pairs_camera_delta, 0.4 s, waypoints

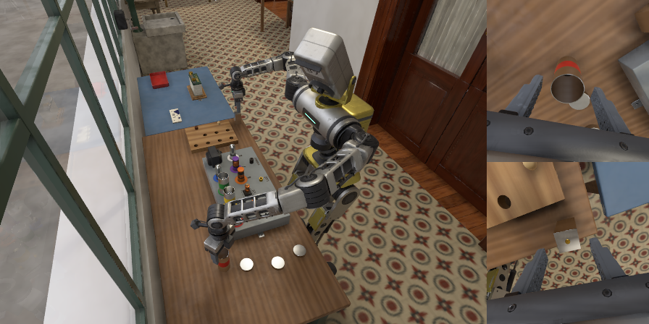R -34 -316 1667, 2 73 69, -20 -67 71, 59. L -74 314 1008, 2 73 69, 52 -59 61, 68. Base. Camera 1020, -2 -73 -69

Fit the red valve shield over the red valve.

R: position x=+0 y=+0 z=+0 | L: position x=+1 y=+21 z=+18 rotation rx=-0.1 ry=-0.1 rz=+0.1 | base forward=+0 left=+0 turn_left=+0.0
